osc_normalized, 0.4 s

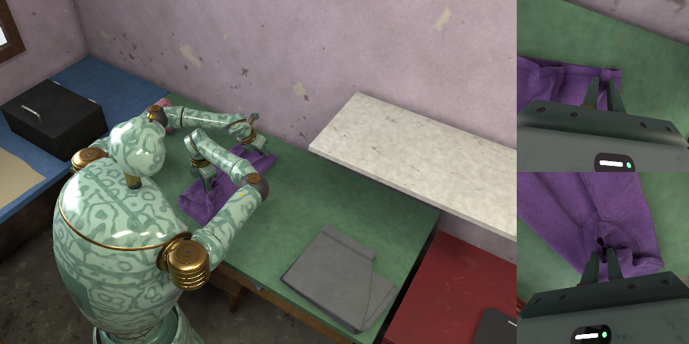R 439 111 40, 2 -8 -100, -13 -99 8, 16. L 718 100 30, 47 -19 -86, 9 -96 25, 16. Base. Camera -210 -841 1296, 48 50 -72, 72 -69 0

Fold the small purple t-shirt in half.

[-0.022, 0.114, -0.018, 0.028, 0.010, 0.009, 0.57, -0.025, 0.119, 0.016, 0.000, 0.000, 0.000, 0.38, 0.000, 0.000, 0.000]
